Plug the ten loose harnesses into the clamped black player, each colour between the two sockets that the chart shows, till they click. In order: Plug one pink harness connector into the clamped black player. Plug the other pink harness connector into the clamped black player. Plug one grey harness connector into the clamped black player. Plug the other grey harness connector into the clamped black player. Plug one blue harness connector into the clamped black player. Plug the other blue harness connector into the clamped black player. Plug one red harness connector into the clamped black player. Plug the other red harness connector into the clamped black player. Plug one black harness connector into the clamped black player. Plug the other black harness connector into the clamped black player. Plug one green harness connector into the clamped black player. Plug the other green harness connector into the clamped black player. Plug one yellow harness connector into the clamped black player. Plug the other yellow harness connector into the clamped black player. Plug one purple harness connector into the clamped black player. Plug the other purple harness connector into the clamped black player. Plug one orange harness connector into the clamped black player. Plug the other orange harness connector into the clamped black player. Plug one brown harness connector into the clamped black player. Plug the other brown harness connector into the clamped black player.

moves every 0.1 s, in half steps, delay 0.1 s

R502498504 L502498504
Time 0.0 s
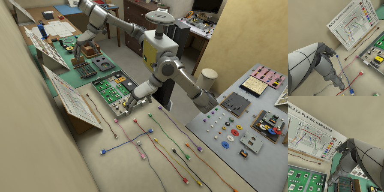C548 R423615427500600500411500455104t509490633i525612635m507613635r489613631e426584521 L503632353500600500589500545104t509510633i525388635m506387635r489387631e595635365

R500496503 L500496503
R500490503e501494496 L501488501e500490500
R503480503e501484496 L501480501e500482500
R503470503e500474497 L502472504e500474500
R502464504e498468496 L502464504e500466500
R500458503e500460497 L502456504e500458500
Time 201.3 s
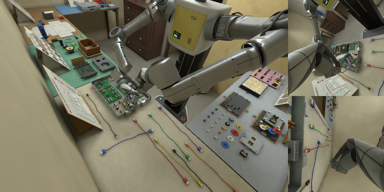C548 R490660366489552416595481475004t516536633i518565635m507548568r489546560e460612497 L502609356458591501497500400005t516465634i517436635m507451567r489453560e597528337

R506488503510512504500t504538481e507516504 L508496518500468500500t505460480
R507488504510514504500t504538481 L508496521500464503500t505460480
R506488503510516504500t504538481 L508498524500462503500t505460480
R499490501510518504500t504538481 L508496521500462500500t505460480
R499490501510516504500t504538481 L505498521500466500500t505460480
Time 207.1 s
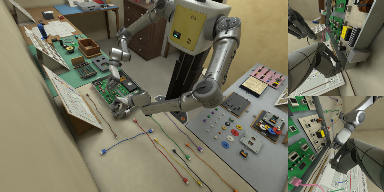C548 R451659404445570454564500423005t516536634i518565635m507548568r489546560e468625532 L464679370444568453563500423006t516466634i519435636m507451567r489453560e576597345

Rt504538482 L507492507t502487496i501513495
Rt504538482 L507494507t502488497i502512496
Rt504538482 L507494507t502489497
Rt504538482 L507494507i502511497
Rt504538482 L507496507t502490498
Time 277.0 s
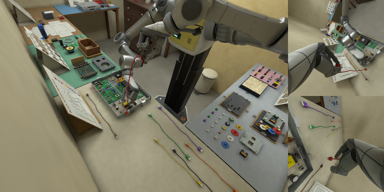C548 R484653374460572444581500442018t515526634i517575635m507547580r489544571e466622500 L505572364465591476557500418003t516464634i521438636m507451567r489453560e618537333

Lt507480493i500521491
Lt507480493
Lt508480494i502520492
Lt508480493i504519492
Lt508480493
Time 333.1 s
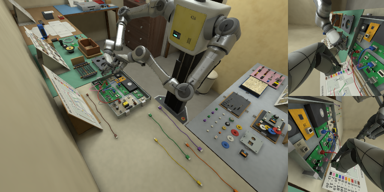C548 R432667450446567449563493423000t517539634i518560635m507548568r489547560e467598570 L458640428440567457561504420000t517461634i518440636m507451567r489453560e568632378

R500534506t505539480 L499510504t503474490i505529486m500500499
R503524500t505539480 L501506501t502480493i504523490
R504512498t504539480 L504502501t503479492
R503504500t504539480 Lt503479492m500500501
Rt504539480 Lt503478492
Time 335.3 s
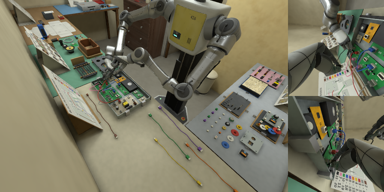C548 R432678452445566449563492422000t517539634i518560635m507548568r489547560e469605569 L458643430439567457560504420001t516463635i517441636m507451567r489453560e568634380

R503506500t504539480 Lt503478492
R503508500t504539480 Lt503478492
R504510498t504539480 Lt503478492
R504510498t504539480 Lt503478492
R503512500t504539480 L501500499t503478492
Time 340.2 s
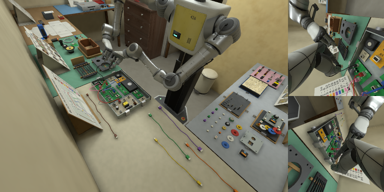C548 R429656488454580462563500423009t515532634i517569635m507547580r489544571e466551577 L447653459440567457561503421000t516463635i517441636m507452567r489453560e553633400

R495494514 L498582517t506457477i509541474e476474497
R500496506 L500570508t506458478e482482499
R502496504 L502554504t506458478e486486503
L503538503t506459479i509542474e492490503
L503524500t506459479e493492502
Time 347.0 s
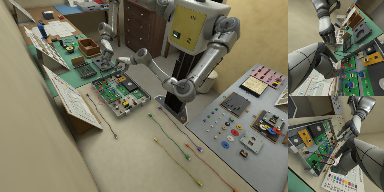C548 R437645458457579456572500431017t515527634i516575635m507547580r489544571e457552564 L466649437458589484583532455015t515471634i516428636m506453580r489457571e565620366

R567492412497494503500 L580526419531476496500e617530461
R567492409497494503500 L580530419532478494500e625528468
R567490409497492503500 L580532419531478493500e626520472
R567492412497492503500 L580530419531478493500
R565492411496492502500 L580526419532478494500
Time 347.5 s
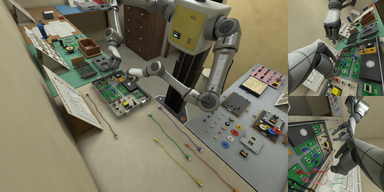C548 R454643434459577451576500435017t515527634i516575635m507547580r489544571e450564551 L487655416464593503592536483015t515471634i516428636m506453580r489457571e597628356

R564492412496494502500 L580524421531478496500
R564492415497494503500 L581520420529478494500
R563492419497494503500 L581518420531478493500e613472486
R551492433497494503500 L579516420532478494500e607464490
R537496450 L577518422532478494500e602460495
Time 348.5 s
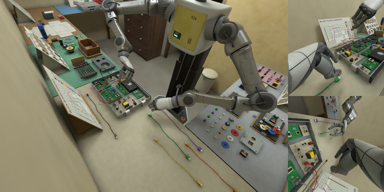C548 R476641404461574446581500442017t515527634i516575635m507547580r489544571e445576522 L527666377464583542590519539015t515471634i516428636m506453580r489457571e654616354

L533536457529478494500
L530536465527480495500
L524534473521486495500
L516530482513490498500
L508524491507494498500
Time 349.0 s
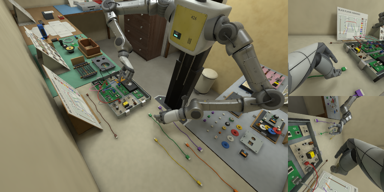C548 R476641404461574446581501442017t515527634i516575635m507547580r489544571e445576522 L535675367459572556582502557015t515471634i516428636m506453580r489457571e661613355

L504514498
hold
hold
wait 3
R499498504 L499498504
hold
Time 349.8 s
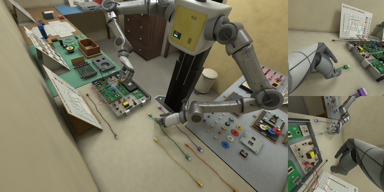C548 R476641404461574446581500442017t515527634i516575635m507547580r489544571e445576522 L536679365458571557580500559015t515471634i516428636m506453580r489457571e661614356

L499498504
hold
hold
L492504509
L481510518
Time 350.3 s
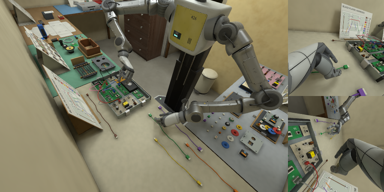C548 R476641404461574446581500442017t515527634i516575635m507547580r489544571e445576522 L536679366458571557580500559015t515471634i516428636m506453580r489457571e661614356

R500500503 L470514527
L465516533
L466518531
L471518525499498501500
L481516518
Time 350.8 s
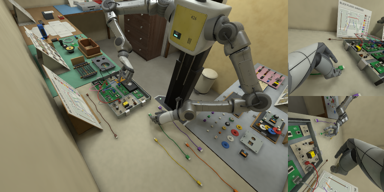C548 R476641404461574446581500442017t515527634i516575635m507547580r489544571e445576522 L528683372458571557580500559015t515471634i516428636m506453580r489457571e655623360

L491516510
L496516507
L499514504
L500512503
L500508503
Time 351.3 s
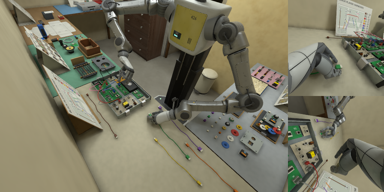C548 R476641404461574446581500442017t515527634i516575635m507547580r489544571e445576522 L525688374457571557580500560015t515471634i516428636m506453580r489457571e652629364

L500504503
hold
Lt500496500i500504500
Lt501495500i500505500
Li501506500
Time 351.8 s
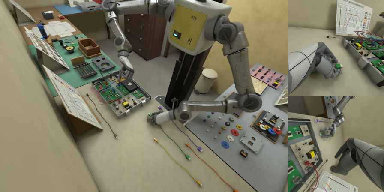C548 R476641404461574446581500442017t515527634i516575635m507547580r489544571e445576522 L525689375457570557580500560014t515471634i516428636m506453580r489457571e652630364

Lt501495500i501506500
Lt501496500i501506500
Lt501495500i500506500
Lt501495500
Lt501485495i502515494m500500499r500500499
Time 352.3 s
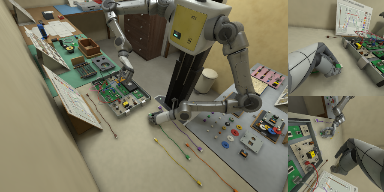C548 R476641404461574446581500442017t515527634i516575635m507547580r489544571e445576522 L525689375457570557580500560006t516467635i517437636m506453580r489457571e652630364

Lt503470487i505529485m500500497r500500497
Lt505459479i508538477m500500496
Lt505459479i507536478r500500497
Lt505459480i507537478m500500497r500500497
Lt505460480m500500497r500500497
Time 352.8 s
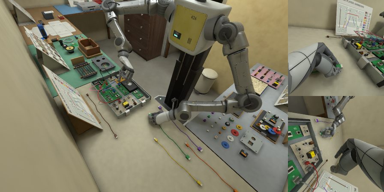C548 R476641404461574446581500442017t515527634i516575635m507547580r489544571e445576522 L525689375457571557580500560002t516464634i518440635m506453576r489457567e652630364

Lt505460480m500500497r500500497
Lt505460480m500500497r500499497
L501490501t505460480m500500497r500499497
L501472501499502499500t505460480m500500497
L501448501496506502500t504463482i507535480m500500497r500499498
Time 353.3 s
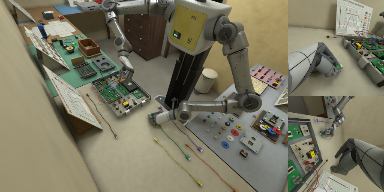C548 R476641404461574446581500442017t515527634i516575635m507547580r489544571e445576522 L525689375457571557580500560002t516464634i517439635m507453572r489456563e652630364

L501434501490510502500t503470488i505528486m500500497r500499498
L499424504486514503500t503473489i505525488m500499498r500499498
L499418504482518502500t503469487i505529485r500498499e490434442
L499414504478524504500t504465484i506533482m500499499e484420437
L499416504476528505500t505462482i508536479
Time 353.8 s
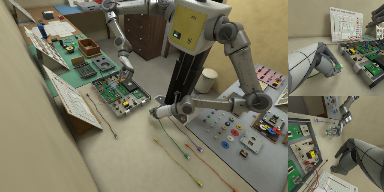C548 R476641404461574446581500442017t515527634i516575635m507547580r489544571e445576522 L525672375462576553585507552003t516464634i517439635m507452568r489454560e653619355

L499418504475528504500t505460480i508538477
L499420504475528504500t505460480
L497418506475528504500t505460480
L499418507475528504500t505460480
L499418507475528504500t505460480
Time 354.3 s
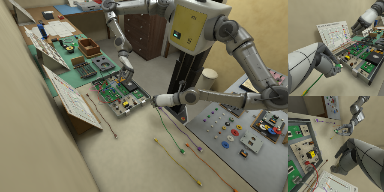C548 R476641404461574446581501442017t515527634i516575635m507547580r489544571e445576522 L525649375471587541595521523003t516464634i517439635m507452567r489453560e647592340

L499418507475528504500t505460480
L499418507475528504500t504464483i507535481
L499420507475528504500t505460480i508538477
L497422506475530504500t505460480
L496426504475528504500t504463483i507535480
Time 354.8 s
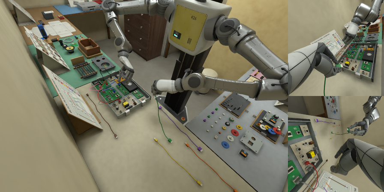C548 R476641404461574446581501442017t515527634i516575635m507547580r489544571e445576522 L525630376476593527596526496003t516464634i518439635m507452567r489453560e643572334

L494432503475528504500t504462482i507536479
L493442502473528503500t504463483i507535480
L489450501472528504500t504462482i507536479
L484458496473528505500t504463483i507535480e467442500
L481462494475528504500t503467485i506532483
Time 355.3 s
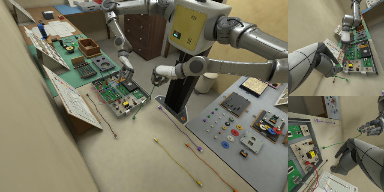C548 R476641404461574446581500442017t515527634i516575635m507547580r489544571e445576522 L523614375477597510590525465003t516464634i518439635m507452567r489453560e638551333

L480462492475526504500t502473490i504526488
L478462491473526503500t501480493i503519492
L475464488472528504500t501481494
R504500496 L471464487472528504500t501478492i503520491
R508506480 L472464486473526505500t501479493i503519492
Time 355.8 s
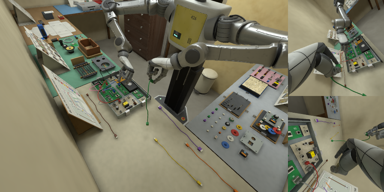C548 R476641404461574446581501442017t515527634i516575635m507547580r489544571e445576522 L516604371473596491575515436004t516465634i517439635m507452567r489453560e629538334

R512512463499500501500 L472466486475526504500t501478492i503520491
R518518448 L475468486476524502500t501480494i503518493
R520524437497500500500 L477474487480520504500t501480494
R523528424496500502500 L480480490485514502500t501480494
R523528424 L484486491490510502500t501478492i504521491
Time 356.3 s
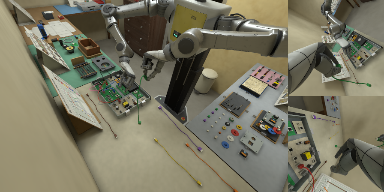C548 R479646393461574445581500442017t515527634i516575635m507547580r489544571e446582511 L509596366466592479560504420004t516465634i517439635m507452567r489453560e623534334

R522524431497500503500 L485492492t501480493i504519492
R519518444 L490496493t501480493
R515516457 L493498496t501481493
R510510474497500500500 L494498500t501481493
Lt501481493
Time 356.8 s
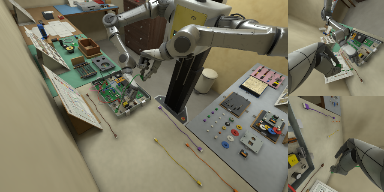C548 R484652375459573444581501442017t515527634i516575635m507547580r489544571e451591495 L505594363465591477557501418003t516465634i521439636m507452567r489453560e619534334

R501498501 L500498506497500500500t502481493
Lt502481493
R500498503 L502498504500500500500t502481493
Lt502481494
Lt502481494
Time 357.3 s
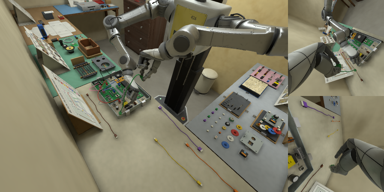C548 R484653374460572444581500442017t515527634i516575635m507547580r489544571e452593494 L505594363465591476557500418003t516465634i521439636m507452567r489453560e619534334

hold
hold
hold
hold
hold
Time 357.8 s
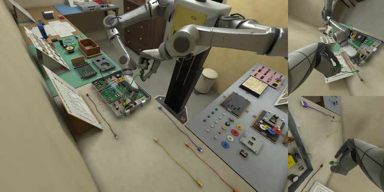C548 R484653374460572444581500442017t515527634i516575635m507547580r489544571e452593494 L505595363465591476557500418004t516465634i521439635m507452567r489453560e619534334

hold
Lt504480493
hold
hold
hold
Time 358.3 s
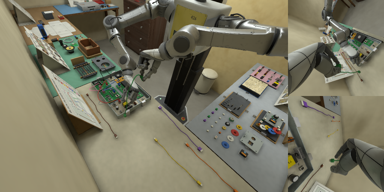C548 R484653374460572444581500442017t515527634i516575635m507547580r489544571e452593494 L505595363465591476557500418003t516465634i521439636m507452567r489453560e619534334

hold
Lt505480493
Lt506480493
Lt506480493
Lt506480493
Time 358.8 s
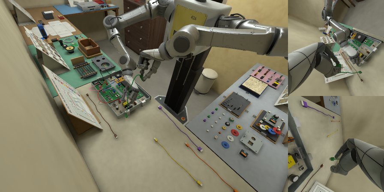C548 R484653374460572444581500442017t515527634i516575635m507547580r489544571e452593494 L505595363465591476557500418003t516465634i521439636m507452567r489453560e619534334

Lt506480493
Lt507480493
Lt507480493
Lt507480493
Lt507480493
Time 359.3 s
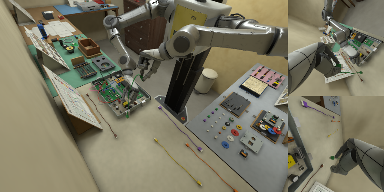C548 R484653374460572444581500442017t515527634i516575635m507547580r489544571e452593494 L505595363465591476557500418003t516465634i521439636m507452567r489453560e619534334

Lt507480493
Lt508480493
Lt508480493
Lt508480493
Lt508480493
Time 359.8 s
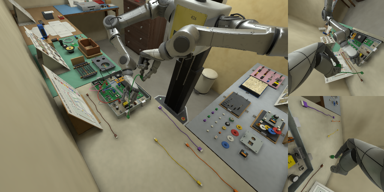C548 R484653374460572444581500442017t515527634i516575635m507547580r489544571e452593494 L505595363465591476557500418003t516465634i521439636m507452567r489453560e619534334

Lt509480493
Lt509480493
Lt509480493
Lt509480493
Lt510480493
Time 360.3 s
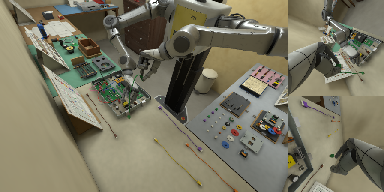C548 R484653374460572444581500442017t515527634i516575635m507547580r489544571e452593494 L505595363465591476557500418003t516464634i521439636m507452567r489453560e619534334

Lt510480493
Lt510480493
Lt510480493
Lt510480493
Lt510480493
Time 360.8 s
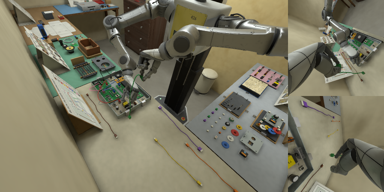C548 R484653374460572444581500442017t515527634i516575635m507547580r489544571e452593494 L505595363465591476557500418003t516464634i521439636m507452567r489453560e619534334

Lt510480493
Lt510480493
Lt510480493
Lt510480493
Lt510480493
Lt510480493
Lt510480493
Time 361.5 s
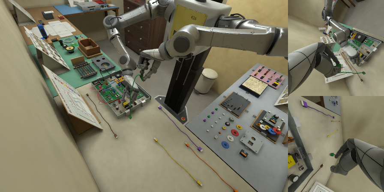C548 R484653374460572444581500442017t515527634i516575635m507547580r489544571e452593494 L505595363465591476557500418003t516464634i521439636m507452567r489453560e619534334

Lt510480493
Lt510480493
Lt510480493
Lt510480494
Lt510480494
Lt510480493
Lt510480493
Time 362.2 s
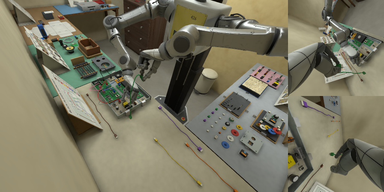C548 R484653374460572444581500442017t515527634i516575635m507547580r489544571e452593494 L505595363465591476557500418003t516464634i521439636m507452567r489453560e619534334

Lt510480493
Lt510480493
Lt510480493
R507502498499502501500 Lt510480493
R521510486499510501500 Lt510480493
R536518473496518502500 Lt510480493
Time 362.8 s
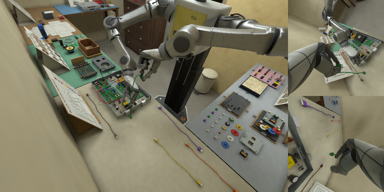C548 R485653373458572444580500441017t515527634i516575635m507547580r489544571e452593494 L505595363465591476557500418003t516464634i521439636m507452567r489453560e619534334

R548524462494524503500 Lt510480493
R552528458494526503500 Lt510481493
R545528457494524503500 Lt510481493
R531524460494518503500 Lt510481493
R511520467496512502500 Lt510481494
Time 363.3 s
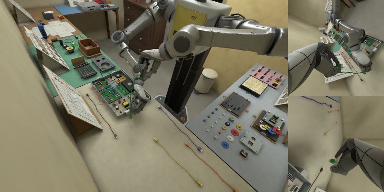C548 R496660363447569451567499425017t515527634i516575635m507547580r489544571e465613484 L505595363465591476557500418003t516464634i521438636m507452567r489453560e619534334

R495516473496506502500 Lt510481494
R486512479 Lt510481494
R484506485 Lt510480493
R485502489 Lt510480493
R490500493500500500500 Lt510480493
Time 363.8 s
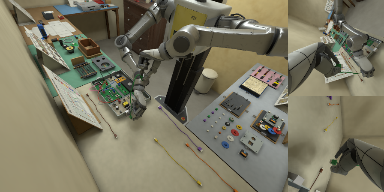C548 R493664356444568452564498423017t515527634i516575635m507547580r489544571e471618478 L505595363465591476557500418003t516464634i521439636m507452567r489453560e619534334

Lt510480494
Lt510480494
Rt500502500 Lt510480493
Rt501506500i500496500 Lt510480493
Lt510480493
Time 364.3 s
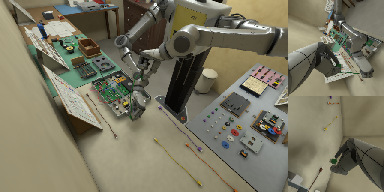C548 R492664355444568452564498423016t515528634i516575635m507547580r489544571e471618478 L505595363465591476557500418003t516464634i521438636m507452567r489453560e619534334

Rt501505500i500496500 Lt510481493
Rt501505500i500496500 Lt510481493
Rt501504500i500496500 Lt510481493
Rt501504500i500496500 Lt510481494
Rt501504500i501495500 Lt510481494
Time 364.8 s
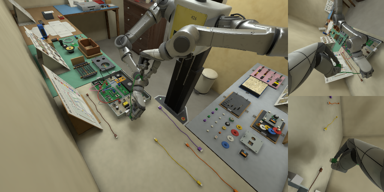C548 R492664355444568452564498423005t516536634i516568635m507547580r489544571e471618478 L505595363465591476557500418003t516464634i521438636m507452567r489453560e619534334

Rt501505500i501495500 Lt510481494
Rt501514496i502486496m500500499r500500499 Lt510480493
Rt504530487i505471487m500500497r500500497 Lt510480493
Rt506543477i508459477m500500496 Lt510480493
Rt505541478r500500497 Lt510481493
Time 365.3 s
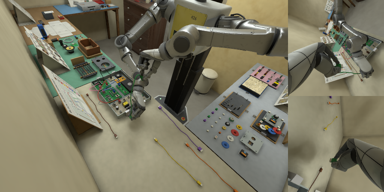C548 R492664355444568452564498423000t517540634i517565636m507547578r489544569e471618478 L505595363465591476557500418003t516464634i521438636m507452567r489453560e619534334

Rt505541478m500500497r500500497 Lt510481493
Rt505540478m500500497r500500497 Lt510481494
Rt505540478m500500497r500500497 Lt510481494
Rt505540478m500500497r500501497 Lt510481494
Rt505540478m500500497r500501497 Lt510480494
Rt505540478m500500497r500501497 Lt510480493
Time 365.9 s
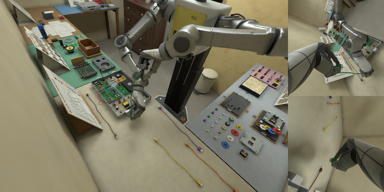C548 R492664355444568452564498423000t517541634i517566636m507547573r489544564e471618478 L505595363465591476557500418003t516464634i521439636m507452567r489453560e619534334

Rt505540478m500500497 Lt510480493
R498496509t505540478m500501497r500501498 Lt510481493
R488488525t505540478 L497500506497498503500t510481493
R478480545t505540478r499502499 L496502507497498506500t510481494
R465472565t505540478 L495504512496498507500t510481494
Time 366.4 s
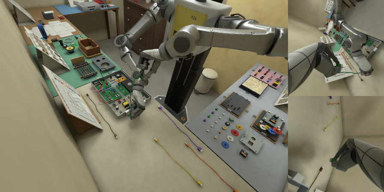C548 R491663358444568452564498423000t517541634i517566636m507548568r489546560e468616482 L504595363464590475557500418003t516464634i521438636m507452567r489453560e619534334

R457468577t505540478 L494506513496496510500t510481494
R450464587497498500500t505540478e450466582 L492510517495496512500t510480493
R450466593t505540478 L486514525495496512500t510480493i500520492e487522494
R450470593t505540478 L478524536495496512500t510479493i500521491e470536491
R449478591t505540478 L467534548495496512500t510475490i501525488
